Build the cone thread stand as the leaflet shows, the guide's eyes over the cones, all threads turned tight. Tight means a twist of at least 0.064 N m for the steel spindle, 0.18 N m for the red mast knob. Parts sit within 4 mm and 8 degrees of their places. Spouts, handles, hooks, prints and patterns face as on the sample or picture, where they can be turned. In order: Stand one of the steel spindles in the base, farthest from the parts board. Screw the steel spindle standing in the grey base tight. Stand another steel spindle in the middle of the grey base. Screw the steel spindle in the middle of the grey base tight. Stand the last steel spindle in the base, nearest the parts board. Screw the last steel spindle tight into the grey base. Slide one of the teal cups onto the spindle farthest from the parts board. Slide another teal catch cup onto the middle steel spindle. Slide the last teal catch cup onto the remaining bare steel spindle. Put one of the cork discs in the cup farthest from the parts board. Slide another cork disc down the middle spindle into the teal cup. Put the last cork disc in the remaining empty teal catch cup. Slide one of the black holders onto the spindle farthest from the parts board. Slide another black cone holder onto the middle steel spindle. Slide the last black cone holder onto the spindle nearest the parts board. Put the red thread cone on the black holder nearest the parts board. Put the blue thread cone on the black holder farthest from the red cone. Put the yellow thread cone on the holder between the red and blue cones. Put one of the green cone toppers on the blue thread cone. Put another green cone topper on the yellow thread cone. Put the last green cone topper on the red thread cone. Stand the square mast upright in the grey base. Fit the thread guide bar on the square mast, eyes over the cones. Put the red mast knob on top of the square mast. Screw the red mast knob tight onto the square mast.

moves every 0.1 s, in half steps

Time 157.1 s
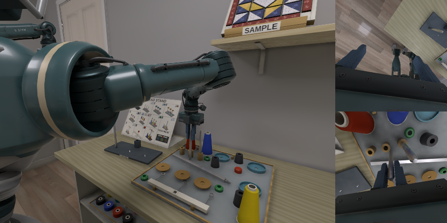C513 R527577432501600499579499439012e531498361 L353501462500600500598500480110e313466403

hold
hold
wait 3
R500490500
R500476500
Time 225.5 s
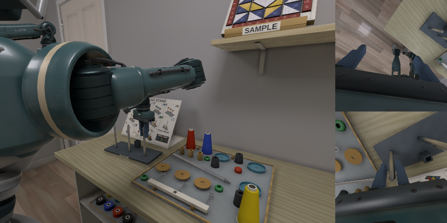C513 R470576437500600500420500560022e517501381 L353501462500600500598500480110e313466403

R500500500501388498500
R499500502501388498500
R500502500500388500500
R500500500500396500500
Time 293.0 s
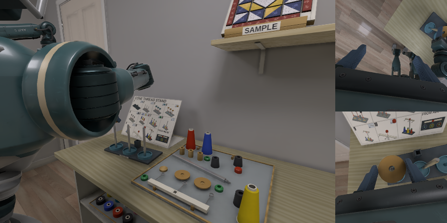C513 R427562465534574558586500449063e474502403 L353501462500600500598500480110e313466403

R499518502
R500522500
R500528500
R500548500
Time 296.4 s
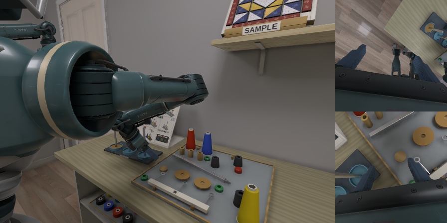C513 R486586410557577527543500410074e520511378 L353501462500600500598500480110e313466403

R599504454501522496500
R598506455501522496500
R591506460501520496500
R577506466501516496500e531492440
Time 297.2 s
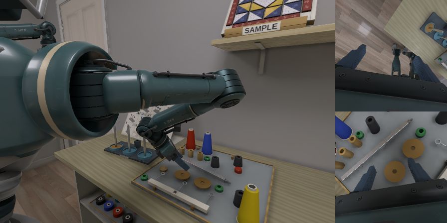C513 R516589396565575514521500402074e535510354 L353501462500600500598500480110e313466403

R500500500
hold
hold
hold
R498512499498498499497
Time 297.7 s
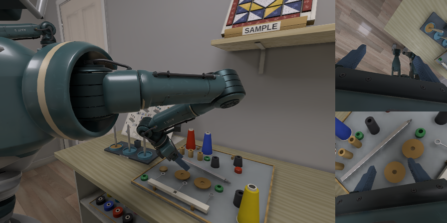C513 R516589396565575514521500402074e535510354 L353501462500600500598500480110e313466403

R495526496
R497538497498500499500
R500544500e493536508
R500540500
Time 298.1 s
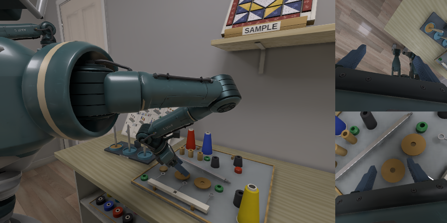C513 R515596396566574513521499402071e534515357 L353501462500600500598500480110e313466403

R500530500
R499518502
R500510500
R500504500
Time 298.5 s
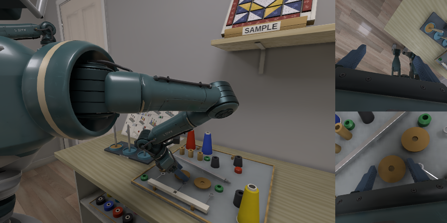C513 R515601396566574514521499402071e533518358 L353501462500600500598500480110e313466403

hold
R500500500500500500497
R500500500500500500496
hold
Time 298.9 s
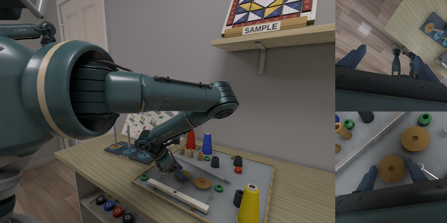C513 R515601396566574514521499402067e533518358 L353501462500600500598500480110e313466403

R500500500500500500497
hold
R500500500500500500497
hold
hold
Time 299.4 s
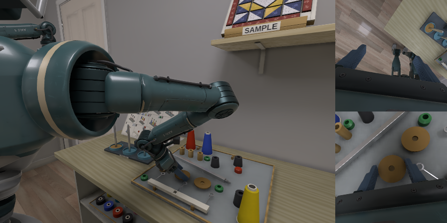C513 R515601396566574514521499402063e533518358 L353501462500600500598500480110e313466403

R500488500
R500474500
R490458505500496500500
R480444511500492500500
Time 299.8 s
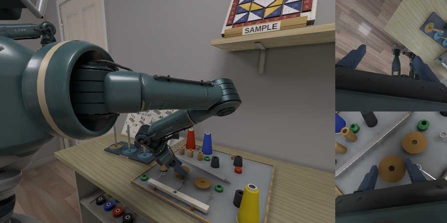C513 R514594397565574515523499403063e534516356 L353501462500600500598500480110e313466403

R463434524500488500500
R450430533500482500500e487472531
R435428541500476500500e479468545
R428430546500472500500e474468549
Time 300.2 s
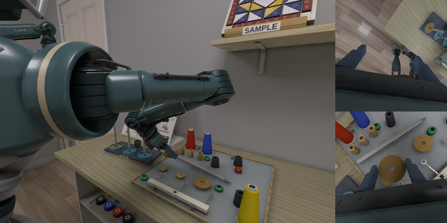C513 R502579404562574524537499407063e532510362 L353501462500600500598500480110e313466403

R423434549500472500500e468468555
R420440552500472500500e463468558
R417444552500470500500
R414448553500468500500
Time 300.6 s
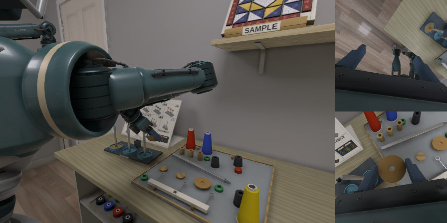C513 R484566416555574537557499418063e524503374 L353501462500600500598500480110e313466403

R412452556501468498500
R410458557500466500500e445472551
R406468559500466500500e445476548
R405476558502466501500e443482544
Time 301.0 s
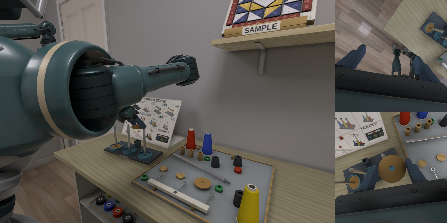C513 R464558428545574550575499434063e512498385 L353501462500600500598500480110e313466403

R413492551502468501500
R427504545502472501500
R447516533500480500500
R466518521500488500500
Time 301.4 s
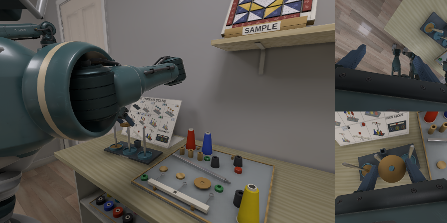C513 R450559437535574557586499449063e503498392 L353501462500600500598500480110e313466403

R484512510502494501500
hold
hold
hold
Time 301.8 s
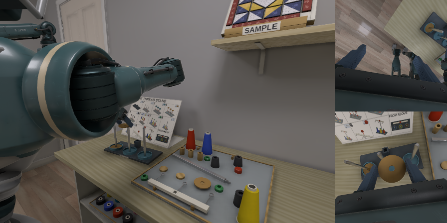C513 R449560437534574558587500450063e502499393 L353501462500600500598500480110e313466403

R501502530
R500502558
R500504567
R500506555e485500508
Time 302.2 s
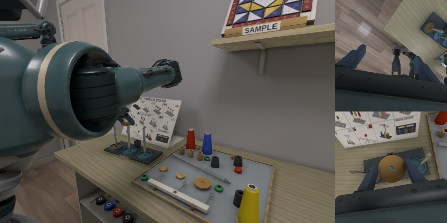C513 R449561449534574558587500450063e500500394 L353501463500600500598500480110e313466403

R500508537
R500510518
R500516506
R500520500
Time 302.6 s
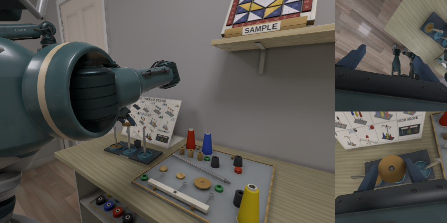C513 R449564452534574558587500450063e498501395 L353501462500600500598500480110e313466403

R500522500
R500528500
R500550500
R500574500
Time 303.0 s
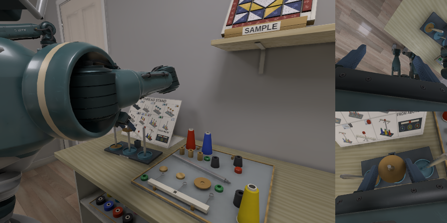C513 R449572452534574558587500450063e497505396 L353501462500600500598500480110e313466403

R499594502
R500604500e481556507
R500600500e480554504
R500586500499500502500e483550501
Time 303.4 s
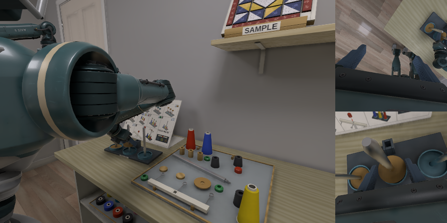C513 R449594452534574558587500450063e493517397 L353501462500600500598500480110e313466403

R500554500e489528501
R500520500500500500511e494512500
hold
R500506500
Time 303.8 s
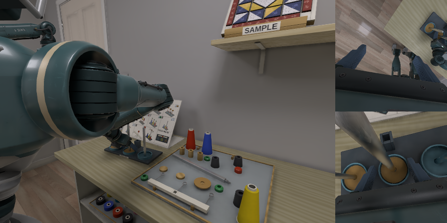C513 R448598453534574558587499450074e492521397 L353501462500600500598500480110e313466403

hold
hold
hold
R498500485497504503500
R491494465496510505500
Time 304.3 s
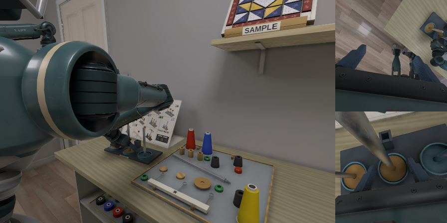C513 R448598450534574557586500449074e492521397 L353501463500600500598500480110e313466403

R483486443495516506500
R484476427495520506500
R495476408495524506500e508498497
R511480396495528506506e521500492
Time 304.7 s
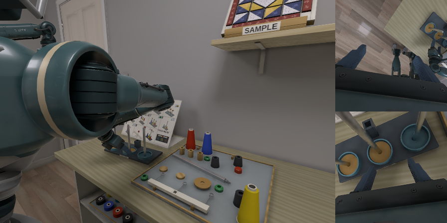C513 R446593433539578549577501436074e492521397 L353501462500600500598500480110e313466403

R535482396495532506500e536504483
R557484401493532505500e552504474
R575486411495532503500e563502465
R585488420495532503500e571496455
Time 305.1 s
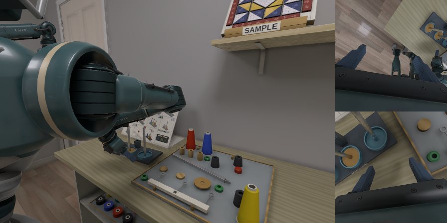C513 R458590413546581536560502420080e503522391 L353501462500600500598500480110e313466403

R593490430496534502500
R599490438496534499500
R604494442497532497500
R604494448497532497500
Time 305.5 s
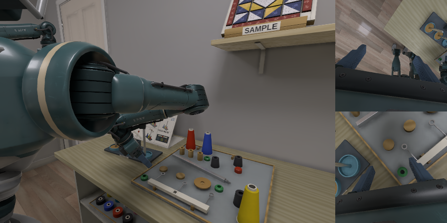C513 R480588399553582522539500408080e519520378 L353501462500600500598500480110e313466403

R607494453498532496500e567478417
R608496459498532496500e559476414
R608498461500532494500e552480410
R608498461501532493500e542486409
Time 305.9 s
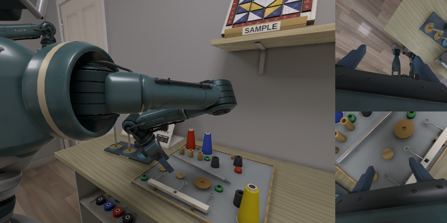C513 R503587390559580508515498401080e533516359 L353501462500600500598500480110e313466403

R610498466501532493500e534482413
R609502470501530490500
R599502475501528490500
R585504479502524491500
